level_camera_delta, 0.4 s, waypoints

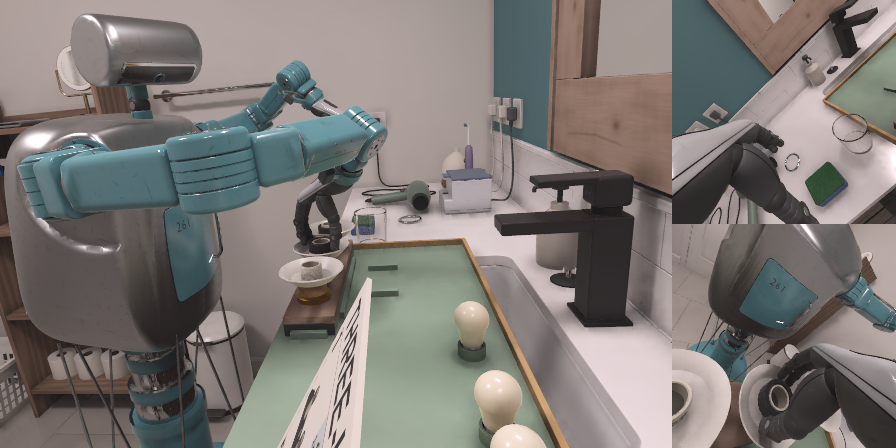R -53 257 785, -1 100 1, -71 -1 70, 56, tips 15 11 125, 24 83 126, 6 83 126. L -3 141 1178, 0 100 0, -99 0 11, 96, tips 15 12 123, 21 -106 124, 4 -106 125. Base. Camera 368, -3 28 96, 100 9 0

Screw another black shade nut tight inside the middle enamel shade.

R500501500499401499501i500500500m500500500 L500500500
